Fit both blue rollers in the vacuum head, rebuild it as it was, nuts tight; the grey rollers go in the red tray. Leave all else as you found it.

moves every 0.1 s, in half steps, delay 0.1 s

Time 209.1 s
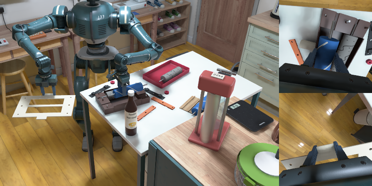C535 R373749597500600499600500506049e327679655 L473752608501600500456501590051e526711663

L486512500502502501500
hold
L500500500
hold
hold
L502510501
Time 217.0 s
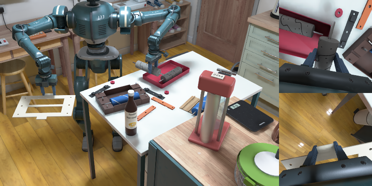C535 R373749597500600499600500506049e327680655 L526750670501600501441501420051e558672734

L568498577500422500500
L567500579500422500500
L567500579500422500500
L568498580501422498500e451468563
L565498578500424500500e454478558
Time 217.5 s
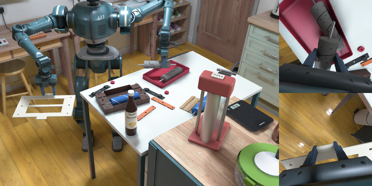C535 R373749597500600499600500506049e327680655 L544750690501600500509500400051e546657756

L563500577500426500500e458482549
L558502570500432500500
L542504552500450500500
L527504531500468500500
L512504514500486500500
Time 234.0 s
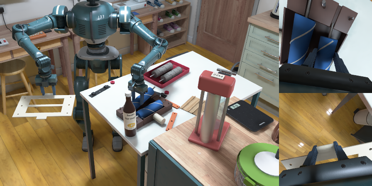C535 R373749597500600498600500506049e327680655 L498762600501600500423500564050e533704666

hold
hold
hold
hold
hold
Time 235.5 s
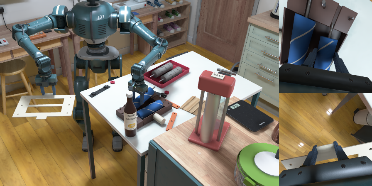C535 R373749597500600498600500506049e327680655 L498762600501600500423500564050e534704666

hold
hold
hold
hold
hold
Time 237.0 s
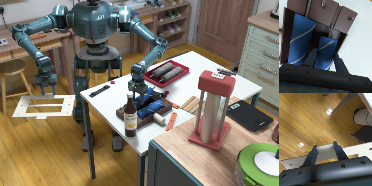C535 R373749597500600498600500506049e327680655 L498762600501600500423500564050e534704666

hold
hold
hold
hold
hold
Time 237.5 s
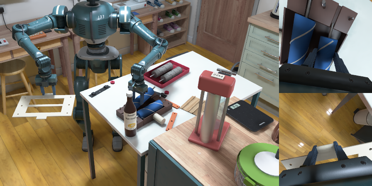C535 R373749597500600498600500506049e327680655 L498762600500600500423500564050e534704666

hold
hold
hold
L499518504
L499510504
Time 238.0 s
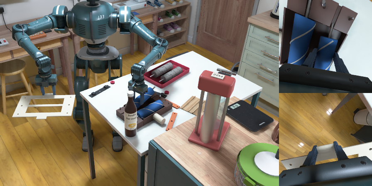C535 R373749597500600498600500506049e327680655 L498762600500600500423500564050e534704666

L499500504
L498488503
L499470502
L500456500
L500456500
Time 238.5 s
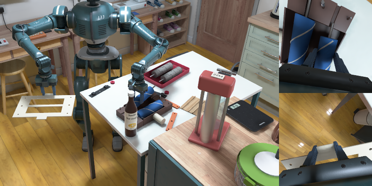C535 R373749597500600499600500506049e327680655 L498759600500600500424499565050e534703667

L500464500
L500478500
hold
hold
hold
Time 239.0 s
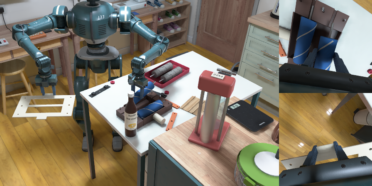C535 R373749597500600499600500506049e327680655 L498752600500600500424500565050e535700666

hold
hold
L499498494496504502500
L498498486494508505500
L496496478490514507500
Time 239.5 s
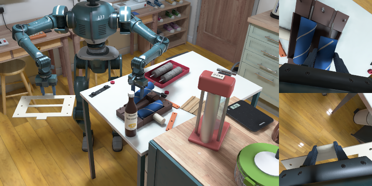C535 R373749597500600499600500506049e327680655 L498752600499600500424500565050e535700666

L493496475487516511500
L495496477487514511500
L497496483490512507500
L500496490
L500498497
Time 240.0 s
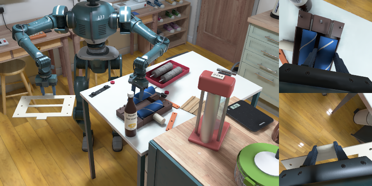C535 R373749597500600499600500506049e327680655 L497751594490599491433500574050e535701667

hold
hold
L496510499499500502500
L492522497
L494530498
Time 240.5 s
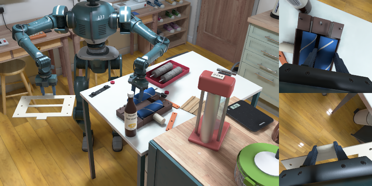C535 R373749597500600499600500506049e327680655 L496753593489599490434500575050e535701667

L497528500
L500528500
L500526500
L502528501
L500528500
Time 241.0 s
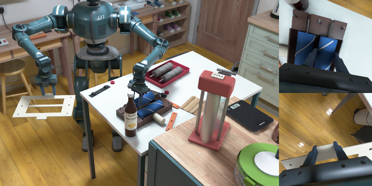C535 R373749597500600499600500506049e327680655 L495760593489599490434500575050e534704667

L500526500
L500522500
L500512500
L500504500
hold
hold
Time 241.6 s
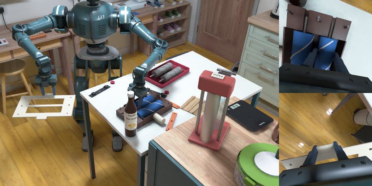C535 R373749597500600498600500506049e327680655 L495765593489599490434501575050e534706667

L500504500499500502500
L500504500498500503500
L497504505
L494504508
L490504515
L485504518
L483504520
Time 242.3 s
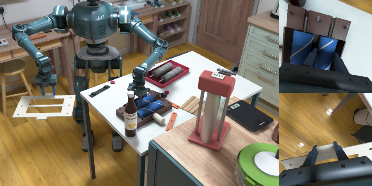C535 R373749597500600499600500506049e327680655 L495765594488599488434501575050e535706669

L482504519
L475504522502502501500
L465504525502504501500
L459504527502506501500
L458504529502508501500
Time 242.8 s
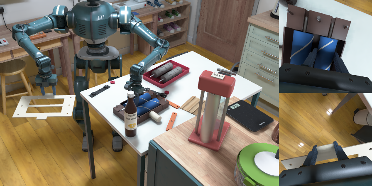C535 R373749597500600499600500506049e327680655 L490765599488599488434501575050e536707670

L458504532502508501500
L460504533502508501500
L460506533502510501500
L460506536502512501500
L462506537502512501500
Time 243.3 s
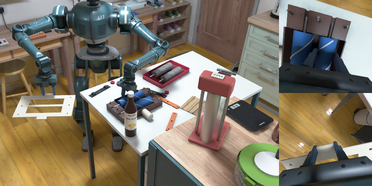C535 R373749597500600499600500506049e327680655 L480765606488599489440501580050e536708670

L463506538502510501500
L463506538502510501500
L463506538503512502500
L463506538504512501500e498498496
L463506538503512500500e496500495
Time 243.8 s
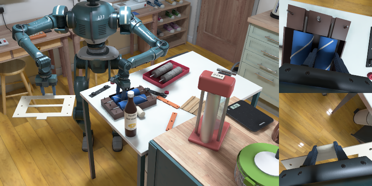C535 R373749597500600499600500506049e327680655 L471765615486599490447501585050e535709670

L466506537502512501500
L470506532502510501500
L477506525502508501500
L485506518
L492506511
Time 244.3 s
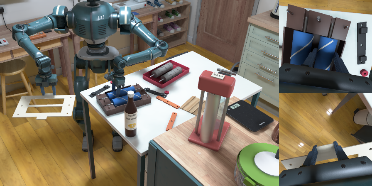C535 R373749597500600499600500506049e327680655 L464765622486599492455501589050e534709669

hold
hold
L497504505
L497502505503500500510
L497502505503500500508
L499500502
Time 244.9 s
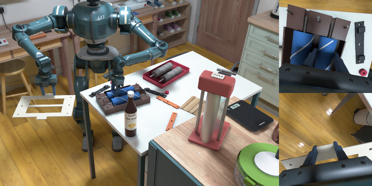C535 R373749597500600499600500506049e327680655 L463765623485599492456501590055e534709669

hold
L500498500
L500488500
L500476500
L500464500
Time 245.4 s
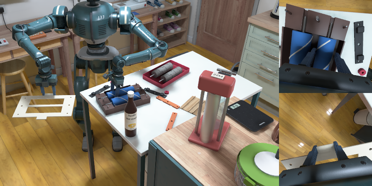C535 R373749597500600499600500506049e327680655 L462764623486599493456500590058e534709669

L500458500
L500456500
L499464502
L500478500
hold
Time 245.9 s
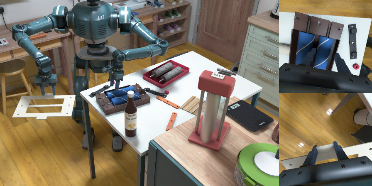C535 R373749597500600499600500506049e327680655 L462754623486599493456500590058e534705668

hold
B500500499
B500500490
B499500474
B498500455
B498500443
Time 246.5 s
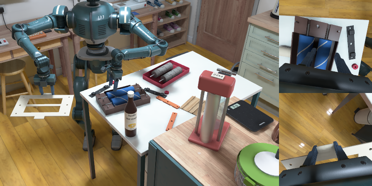C535 R369749599500600499600500503049e325680658 L459754622485599493459500591058e532705664

B498500436
R500500500498500499500 B498500437
B498500445
B499500458
R503498500 B499500476
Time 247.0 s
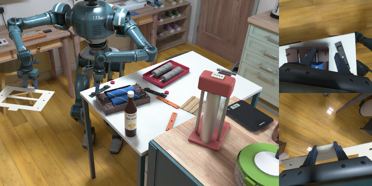C535 R341749615500600498598499481049e310680683 L434753619484599497479500598058e515705644

hold
hold
hold
hold
hold
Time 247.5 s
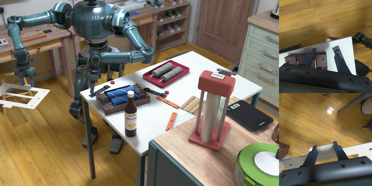C535 R336749619500600498597499477049e309680688 L429753619484599497483500599058e511705640

hold
L512500496502488501492
L527500490503472500500
L553500481504448501500
L576500473508426503494
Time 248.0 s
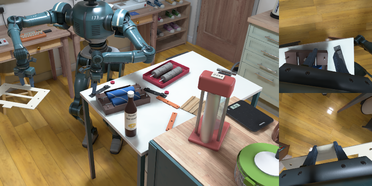C535 R336749619500600498597499477049e308680688 L433753617485599496470499595050e513705641

L595500467509408504500
L600500463511400505500
L603502462511396505500
L603502462511396505500
L604500461510394507500
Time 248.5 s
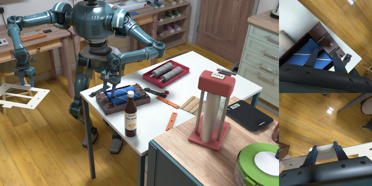C535 R336749619500600498597499477049e308680688 L458754608485599492408490538044e529702652

L604500461509394509500
L603500462507396510500
L605500462509396511500
L604500461508396513500
L604500461508396513500
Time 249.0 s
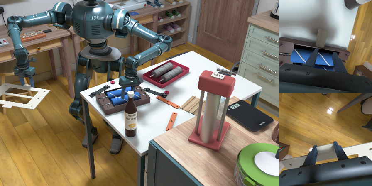C535 R336749619500600498597499477049e308680688 L486754597487598487418482446044e539697663

L605500462507396515500
L605498462506396516500
L603500462506396516500
L604500461506396519500
L604500461506396519500
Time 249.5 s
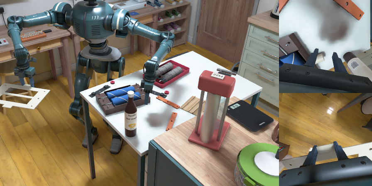C535 R336749619500600498597499477049e309680688 L513754587489598481500481402044e544694669

L604498461505398521500
L604500461504396522500e492502487
L604502463504398522500e487502476
L592516467503410520500
L576532473503428517500
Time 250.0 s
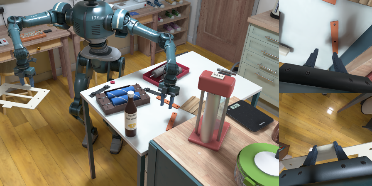C535 R336749619500600498597499477049e309680688 L540755577491597476581494442044e542694666

L544542482500456510500
L517538493499482504500
L504524498500496500500
hold
hold
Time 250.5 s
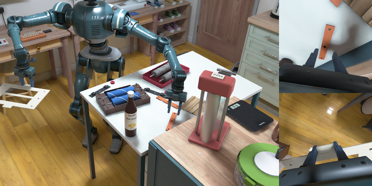C535 R336749619500600498597499477049e309680688 L548763574491596474594500467044e538699661

hold
L498512499
L495526497
L490540493
L493546490
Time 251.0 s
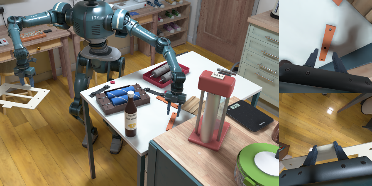C535 R336749619500600498597499477049e309680688 L547766573491596474594500466044e537700660

L495542489
L499532492
L499516494
L498506499
hold
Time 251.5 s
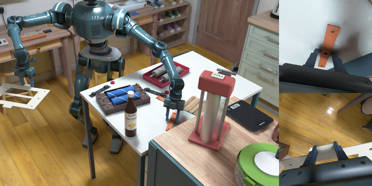C535 R336749619500600498597499477049e309680688 L546775571491596475594500466044e532704656

L502500501498500499460
L501500498498500499460
L500500500500500500460
L500500500502500501466
hold
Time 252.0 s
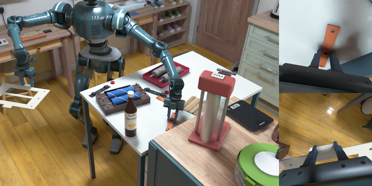C535 R336749619500600498597499477049e309680688 L546775571491596474594499466027e532704657

L500502500500500500500
hold
hold
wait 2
L500486500
L499466502
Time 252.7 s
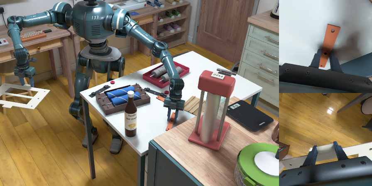C535 R336749619500600498597499477049e309680688 L546775571491596474594499466027e532704657

L500434500
L496410502500502500500
L481402509501512498500
L460412516503526495500
L428442525507546490500
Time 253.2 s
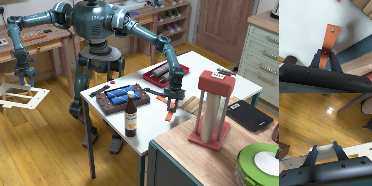C535 R336749619500600498597499477049e309680688 L544755572491596475592498461027e537697660

L405474533509562487500
L389496539509572487500
L388502541510576490500
L385504541510576493500
L386502540509576494500
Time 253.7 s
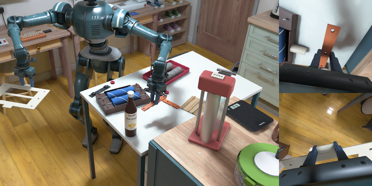C535 R336749619500600498597499477049e309680688 L518749582491599488553495416027e540694663

L386502540510576497500
L385502541511576498500
L386500540510576500500
L389500539508576503500
L388500541508576506500e462512463
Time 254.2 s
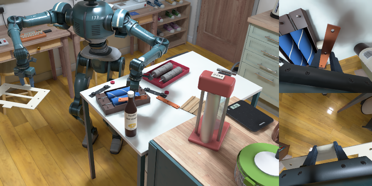C535 R336749619500600498597499477049e309680688 L488749592490599504487502401027e534698656

L388500541509574509500e456510459
L386500540507574510500
L390500537506574512500
L396502537508570513500
L405506533507562515500
